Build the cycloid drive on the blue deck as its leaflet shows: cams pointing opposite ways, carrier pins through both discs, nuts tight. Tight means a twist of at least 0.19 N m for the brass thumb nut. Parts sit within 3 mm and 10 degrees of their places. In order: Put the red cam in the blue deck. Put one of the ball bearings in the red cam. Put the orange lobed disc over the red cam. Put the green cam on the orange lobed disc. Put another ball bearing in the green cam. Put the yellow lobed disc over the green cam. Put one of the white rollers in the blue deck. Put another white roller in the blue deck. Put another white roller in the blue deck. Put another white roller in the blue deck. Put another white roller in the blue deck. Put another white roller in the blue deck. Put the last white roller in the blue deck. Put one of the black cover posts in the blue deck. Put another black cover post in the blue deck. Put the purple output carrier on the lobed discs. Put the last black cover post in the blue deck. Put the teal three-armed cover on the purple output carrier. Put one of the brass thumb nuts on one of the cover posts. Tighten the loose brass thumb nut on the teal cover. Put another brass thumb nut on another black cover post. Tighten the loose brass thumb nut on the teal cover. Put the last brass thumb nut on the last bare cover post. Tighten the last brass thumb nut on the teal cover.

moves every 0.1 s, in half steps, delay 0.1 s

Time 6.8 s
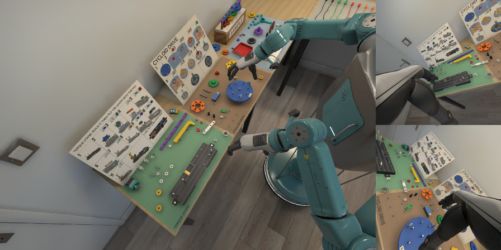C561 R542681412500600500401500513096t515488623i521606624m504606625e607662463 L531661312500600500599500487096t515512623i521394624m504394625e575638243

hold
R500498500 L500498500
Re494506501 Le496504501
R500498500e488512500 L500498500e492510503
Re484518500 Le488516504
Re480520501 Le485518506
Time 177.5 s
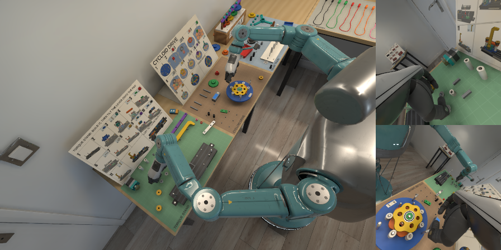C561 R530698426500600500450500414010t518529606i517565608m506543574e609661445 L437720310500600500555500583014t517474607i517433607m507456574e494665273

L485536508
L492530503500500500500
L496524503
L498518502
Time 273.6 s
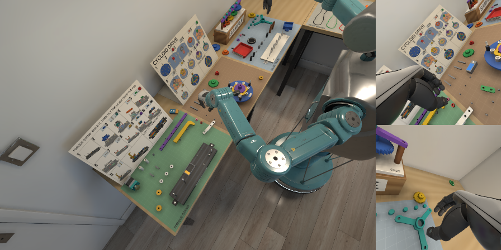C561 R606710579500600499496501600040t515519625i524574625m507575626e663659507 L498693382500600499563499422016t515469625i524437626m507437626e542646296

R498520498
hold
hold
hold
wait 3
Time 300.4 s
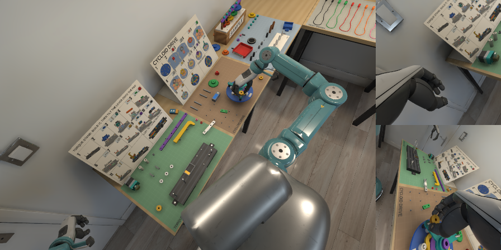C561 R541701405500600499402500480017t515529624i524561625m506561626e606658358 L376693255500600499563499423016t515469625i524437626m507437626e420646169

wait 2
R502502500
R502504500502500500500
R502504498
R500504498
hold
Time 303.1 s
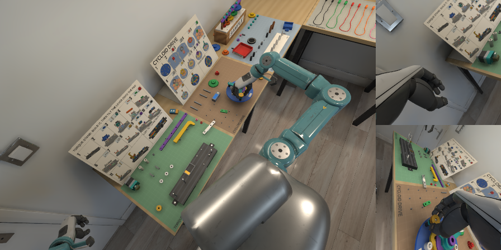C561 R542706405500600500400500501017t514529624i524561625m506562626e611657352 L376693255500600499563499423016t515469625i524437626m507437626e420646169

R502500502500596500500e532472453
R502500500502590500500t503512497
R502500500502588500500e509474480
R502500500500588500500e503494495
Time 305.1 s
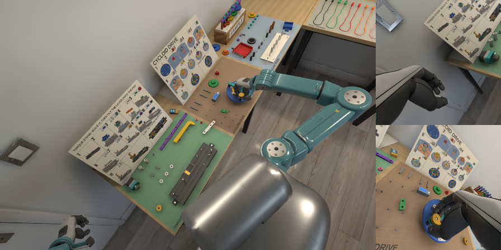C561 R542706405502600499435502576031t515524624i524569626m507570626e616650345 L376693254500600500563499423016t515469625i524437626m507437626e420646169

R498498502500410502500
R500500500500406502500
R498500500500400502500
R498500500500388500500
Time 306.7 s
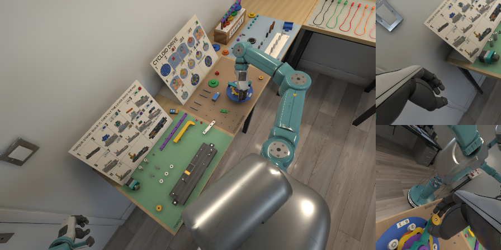C561 R542706405499600500493500400031t515524624i524569626m507570626e582658376 L376693255500600499563499423016t515469625i524437626m507437626e420646169

R500502500500476498500e489490506
R500498502500478500500
R500498502500478500500t500501500i500498500m500498500e491478505
R500500500500468500500t500506500i500494500m500494500
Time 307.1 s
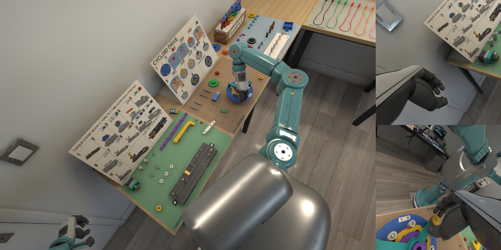C561 R542706405500600500510500400031t515524624i524569626m507570626e579655377 L376693255500600499563499423016t515469625i524437626m507437626e420646169

R502500500500452500500i500494500e483472507
R500500500500458500500t500505500i500494500m500494500
R500498500500480498500t500499500i500494500m500494500
Rt500501499i500498499m500498499e498486498
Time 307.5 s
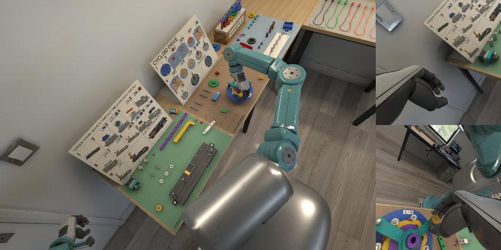C561 R542706405499600500536500407020t516528625i524563626m507564626e576650377 L375693255500600499563499423016t515469625i524437626m507437626e420646169

Rt500507498i499497498m500497498
Rt501513497i499496498m500496497
R500500500500500500500t501515496i499495498m499494497
R500500500500504500500
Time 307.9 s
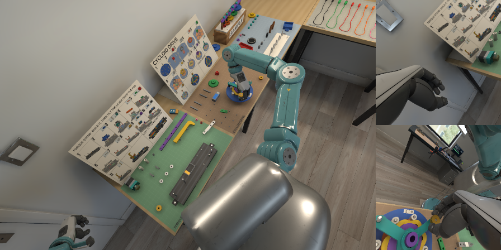C561 R542706405500600500537500407018t516529624i524562625m507563625e576650377 L376693255500600499563499423016t515469625i524437626m507437626e420646169

R500500498500526500500t500511497i499495499m500495498
R498500498500554500500t500508498i499497499e523522495
R500500498500588500500m500496499
R500500500500612500500t500510498i499496499
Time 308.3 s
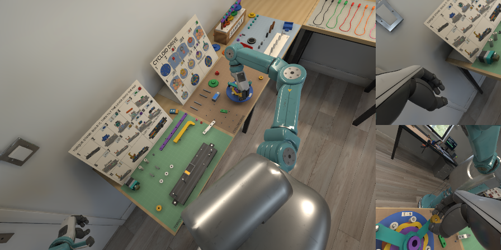C561 R542706405500600500511500401018t516529624i524562625m507563625e580654376 L376693255500600499563499423016t515469625i524437626m507437626e420647169

R500500500500620502500t500511497m499495498e576552465
R500500500500622502500t501512497i499494499m500494498e584556452
R500500500500624500500m500493497
R500500500500624500500t501513497m500494498
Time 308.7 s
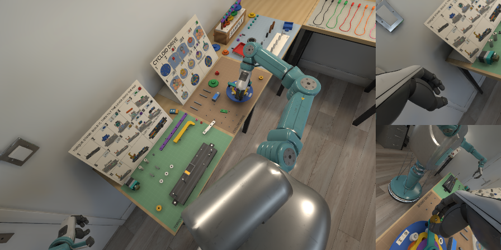C561 R542706405500600501431501428017t515530624i524562625m506563625e597665366 L376693255500600500563499422016t515469625i524437626m507437626e420646169

R500502500500622500500
R502502500498622500500e560552425
R500502500498620502500
R500502500500618502500e542524437
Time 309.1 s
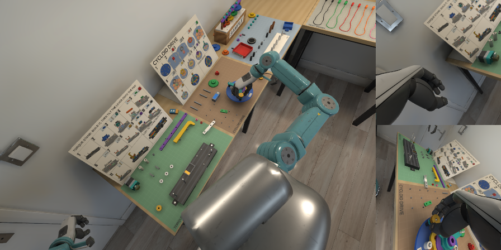C561 R542706405501600500400501509017t514530624i524562626m506563626e610675351 L376693254500600500563499423016t515469625i524437626m507437626e420646169

R502502500500614500500e526510458
R500502500500612500500t503512497
R500502500500612500500e500494502
R500502500500614500500
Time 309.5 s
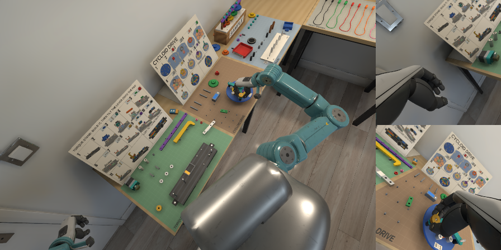C561 R542706405501600500439501579017t514531624i524562626m506563626e613675346 L376693255500600499563499423016t515469625i524437626m507437626e420646169

R500502500500616500500e467478553
R502502500500620500500t503511497
R502502500500608500500t501505499i499497499m500497499
R502502500500584500500t499500500i499500500m500501500
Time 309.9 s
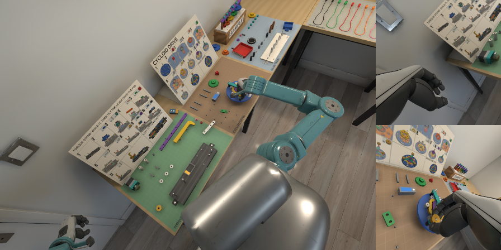C561 R542706405500600500517500598017t515530624i524562626m506563626e605669359 L376693255500600499563499423016t515469625i524437626m507437626e420646169

R502500500500536500500t499499500i500501500
R500500500500484498500t500499500i500502500m500502500e509510491
R500502500498434498500t500498500i500502500m500502500
R500502500498400500500t500497500i500503500m500504500e556540429
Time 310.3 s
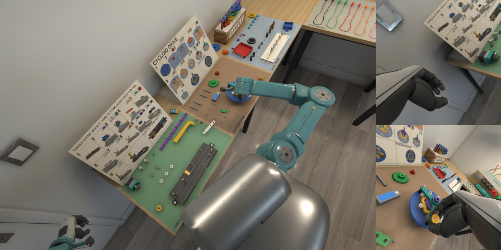C561 R542706405500600500530500595021t515528625i524565626m506565626e605669358 L376693255500600500563499423016t515469625i524437626m507437626e420646169

R502500500500384500500t500495500i500506500m500505500
R500498500500380502500t500497500i500504500
R500500500500384502500m500502500e534472459 Le498500500
R500498502503390504500e520454483 Le498500500
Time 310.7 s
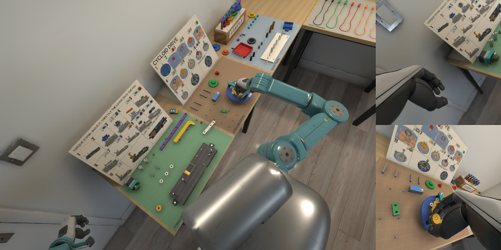C561 R542706405501600498451502587030t515524625i524570626m506570626e614671346 L376693255500600500563499423016t515469625i524437626m507437626e420646169

R500496502503396504500
R499496504500396502500
R498500502500394502500e468500547
R500500502500388502500
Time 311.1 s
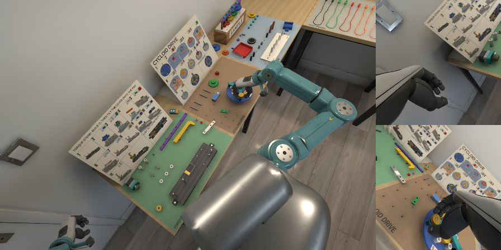C561 R542706405501600500404501529030t515524625i524570626m506570626e612667351 L376693255500600499563499423016t515469625i524437626m507437626e420646169

R500500500500380500500
R498500500500376500500
R498500500500376500500
R500500500500378498500
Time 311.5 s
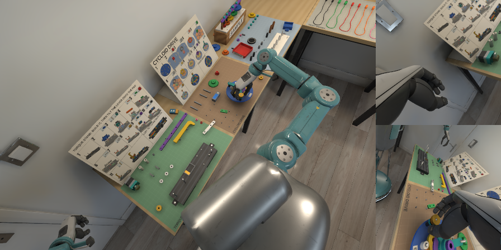C561 R542706405499600500416500446030t515524625i524570626m506570626e598662366 L376693255500600499563499423016t515469625i524437626m507437626e420646169

R500500500502380498500
R500500500500404498500
R500500500500436498500
R502502500502454498500
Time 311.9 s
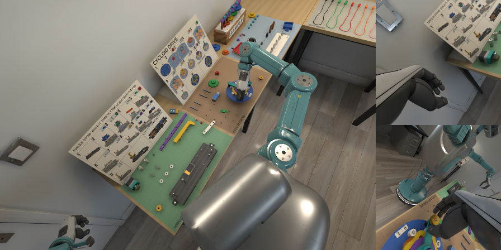C561 R542706405499600500476499403030t515524625i524570626m506570626e584657374 L375693255500600499563499423016t515469625i524437626m507437626e420646169

R500502500502460498500
R500502500500462498500
R500500500500462498500e481486509
R500500500502456498500t500506500i500493500m500494500
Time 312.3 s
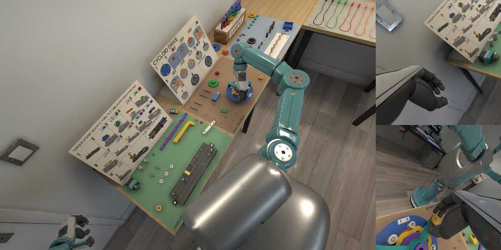C561 R542706405499600500505500400030t515524625i524570626m506570626e580656376 L376693255500600499563499423016t515469625i524437626m507437626e420646169

R500498500502448500500
R500500500500456500500t500506500i500492500m500494500
R500500500500476498500t500500499i499492499m500494499e490478501 Le498500500
Ri499497499m500494499
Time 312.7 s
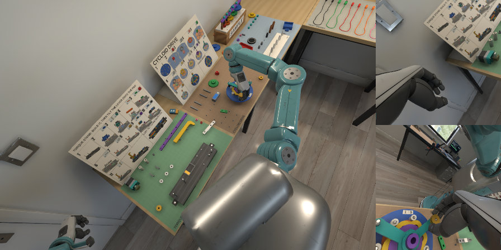C561 R542706405500600500536500407020t515528625i524563626m506564626e576650377 L376693255500600499563499423016t515469625i524437626m507437626e420646169

R500500500500500500500t500505499i499496499m500498499
Rt501511498i499495498m500497498
R500500500500506500500t501516497i499493498m500496498
R500500500500526500500t501516496i499492497m499494497
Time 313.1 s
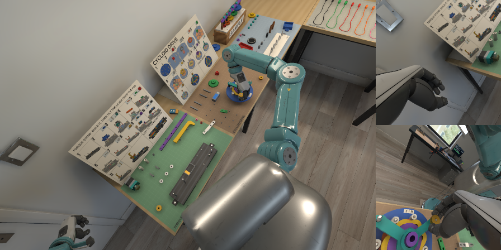C561 R542706405500600500537500407018t515529624i524561626m507563625e576650377 L376693255500600499563499423016t515469625i524437626m507437626e420646169

R500500500500550500500e520522495
R500500500500582500500
R500500498500608500500t502514496m500494498
R500500500500622502500
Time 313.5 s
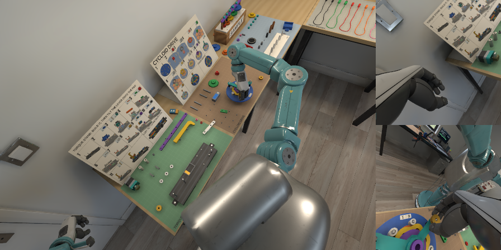C561 R542706406501600501493501400017t514530624i525561625m506562625e584656375 L375693255500600500563499423016t515469625i524437626m507437626e420647169

R502500500500624502500t503512497i498493498m500495498e584554454
R500500500500622500500t503513496m500494497
R500500500498622500500t503514496i498492498
R500500500498624500500t502514496e570560427
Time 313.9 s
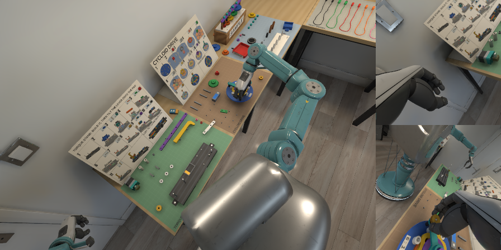C561 R542706405501600501418501443017t515530624i524561626m506563625e600667363 L376693254500600500563499423016t515469625i524437626m507437626e420646169

R500500500500624500500m500494498
R500500500500620502500e552540428
R502500500500618502500
R502502500500616500500e530514453
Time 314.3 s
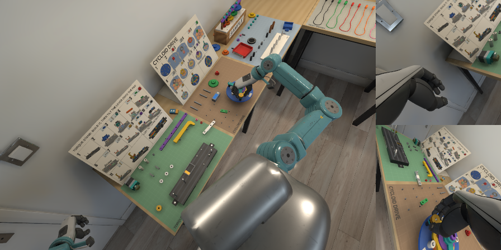C561 R542706405501600500404501527017t515530624i524562626m506563625e612675348 L376693255500600500563499423016t515469625i524437626m507437626e420647169

R500502498500612500500
R500502500500612500500e504498497
R500502500500612500500
R500500500500614500500e471480549
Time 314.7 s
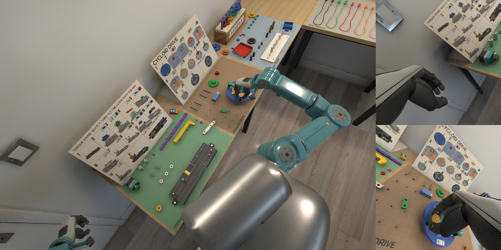C561 R542706405500600499454501589017t515530624i525562626m506563625e613674347 L376693255500600499563499423016t515469625i524437626m507437626e420647169

R500502500500618500500
R500500500500610500500t501507499i499495499m500496499
R500500500500588498500t500501500i500500501m500501500
R500500500500542498500t500499500i500501500
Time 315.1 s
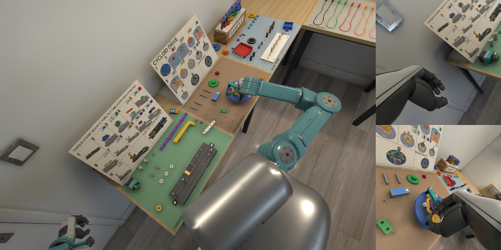C561 R542706405499600500524501597017t515530624i525562626m506563625e605669358 L376693255500600499563499423016t515469625i524437626m507437626e420646169

R502500500500488498500t500499500i500502500m500502500e505510493
R502502500500440500500t500498499i500502499m500502499
R500502500500402500500t500498500i500503500m500503500e556544429
R500500498500384500500t500495500i499507499m500504500
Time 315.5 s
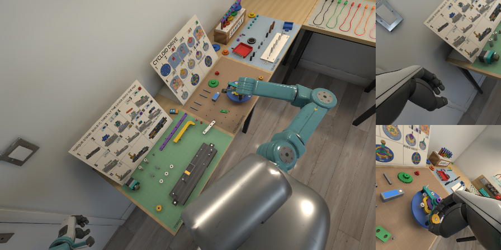C561 R542706405500600499515501599022t515527624i525564626m507565625e608671354 L376693255500600499563499423016t515469625i524437626m507437626e420647169

R500500498500380500500t500497500i499505499
R500500500500382502500m500502500e536472456 Le498500500
R500498502500388502500e523450480 Le498500500
R501496504501396504500
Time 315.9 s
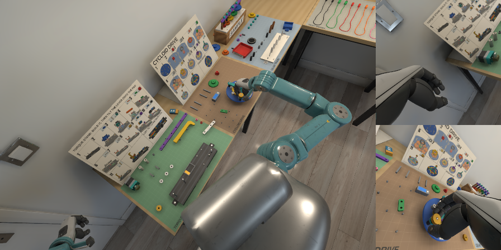C561 R542707405502600499436502577030t515524624i524570625m506569625e615668345 L376693255500600500563499423016t515469625i524437626m507437626e420647169

R501498504501396504500
R500500502500394502500e470502545
R498500500500388502500
R498498500500382500500
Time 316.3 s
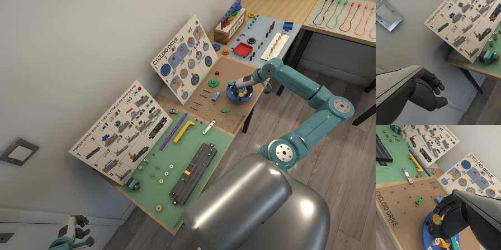C561 R542706405501600500401501511030t515524624i524570625m507569625e610667354 L376693255500600500563499423016t515469625i524437626m507437626e420647169

R500500500500378500500
R500500500500376500500
R500500500500376500500
R498500500502378498500
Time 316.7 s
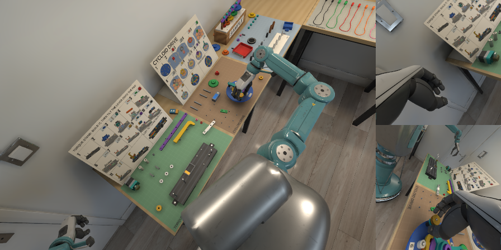C561 R542706405499600500428500430030t515524624i524570625m507569625e594660369 L376693255500600499563499423016t515469625i524437626m507437626e420647169

R500502500502400498500
R500502500500432498500
R502500500500452498500
R500500500502458498500
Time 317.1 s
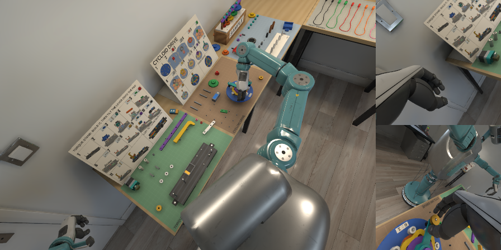C561 R542706405499600500484500401030t515524624i524570625m507569625e583657375 L376693255500600499563499423016t515469625i524437626m507437626e420647169

R500502500502458498500e479488511
R500502500500458498500t500502500i500499500m500498500
R500500500500452498500t500505500i500495500m500495500e479476509
R500500500500448500500m500495500
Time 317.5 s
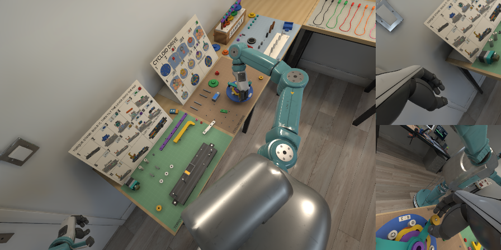C561 R542706405500600500515500401029t515525624i524569625m506568625e578654377 L376693255500600499563499423016t515469625i524437626m507437626e420646169

R498496500500462500500t500505500i500495500m500495500e484466502 Le498502500
R502498500500484498500t500502500i500495500m500495500
Rt500499500i500495500m500495500
R500502500500500500500i500495500m500499500
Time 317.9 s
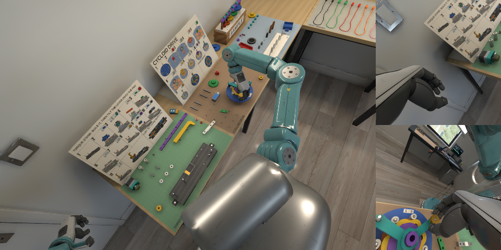C561 R542706405500600500537500407020t515528625i524563625m506562626e576649377 L376693254500600500563499423016t515469625i524437626m507437626e420647169

Ri500497500
Rt501507498i499498499m500497498
R500502502502510500500t501512497i499497498m500494497
R500502500500532500500i499496498m500494498
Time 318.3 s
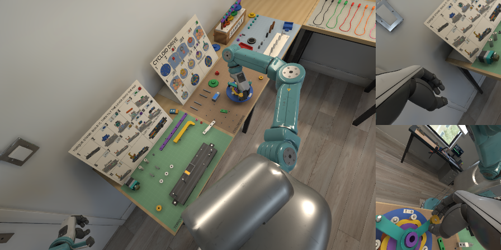C561 R542706405500600500535500406018t515528624i524561625m507561625e576650377 L376693255500600499563499423016t515469625i524437626m507437626e420647169

R500500500500560500500e525528492
R500500500500592500500 Le500496500
R500500502500614500500
R502500500500622502500t502511498i499495499m499494498
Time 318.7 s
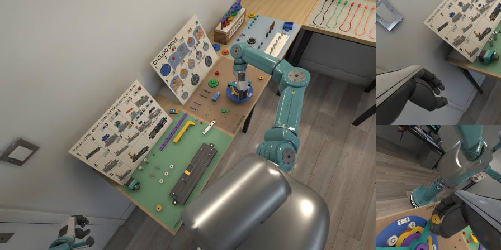C561 R542706405500600501475501403017t514529624i524561625m507562626e585656374 L375693255500600500563500422016t515469625i524437626m507437626e420646169

R502502500500622500500t502512497i499494498m499493497
R500502500500622500500t502513497m499492497
R502502500500624500500i499494498
R502502500500624500500
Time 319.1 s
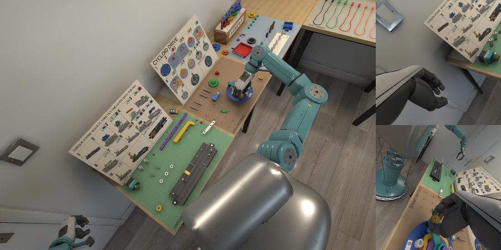C561 R542706405501600501409501459017t514529624i524561625m506561625e601671362 L376693255500600500563499423016t515469625i524437626m507437626e420646169

R502502500500624500500
R502502500500622502500e549536430
R502502500500620502500e538528440
R502502500500616500500
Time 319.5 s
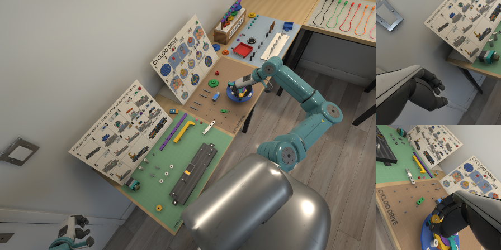C561 R542706405501600500410501544016t514530624i524561625m506561626e611678348 L376693255500600500563499423016t515469625i524437626m507437626e420647169

R502502500500614500500e512500482
R502502498500612500500
R502502498500612500500e482486531
R500502498500616498500
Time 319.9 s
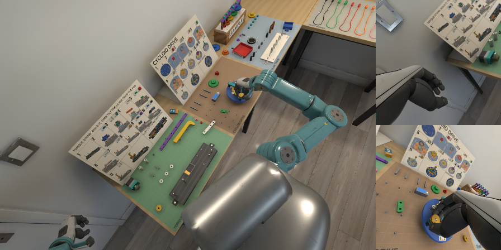C561 R542706405499600499471501596016t514530624i524562625m506562626e611676348 L376693255500600499563499423016t515469625i524437626m507437626e420647169

R500502498500618498500t502509497i499494498m500494497
R502502500501600496500t501504499i500498499m500498499
R502502500501574496500t500499500i500501500m500501500
R502500498500522498500i500502500
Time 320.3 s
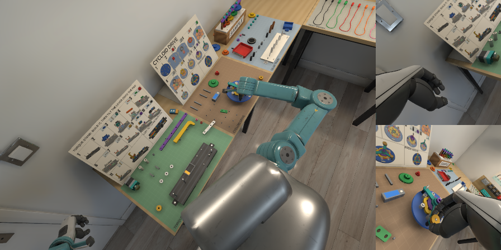C561 R542706406499600500541500591018t515529624i525562625m506562625e602668362 L376693255500600499563499423016t515469625i524437626m507437626e420647169

R500500498500468498500t500499500i500502500m500502500
R500502498500422498500t500498500i500502500m500502500
R500502500500392500500t500495500i500505500m500506500e556540425
R502500500500380500500i499506500m500507500
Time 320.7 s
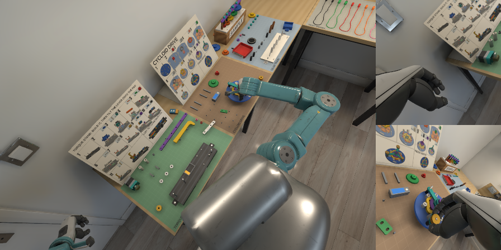C561 R542707405501600499496501600024t514526624i525566625m506566626e609672353 L376693255500600500563499422016t515469625i524437626m507437626e420647169

R502500500500380502500t501498500i499504500m500505500e542500441
R500500500500386502500m500501500e530456467 Le500500498
R500498502500394502500
R500498502500396502500
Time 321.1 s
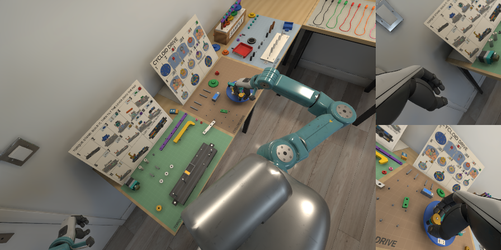C561 R542707405501600499424501565030t515524624i524570625m506570626e615668345 L376693254500600500563499423016t515469625i524437626m507437626e420647169

R498500502500396502500
R498500502500392502500
R500500500500386500500e449490564
R500500500500380500500
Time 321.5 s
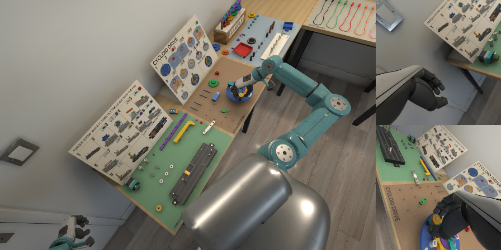C561 R542706405500600500400500492030t515524624i524570625m506570626e608666355 L376693255500600499563499423016t515469625i524437626m507437626e420647169

R498500500500376500500
R498500500500376500500
R500500500500376498500
R500500500502382498500
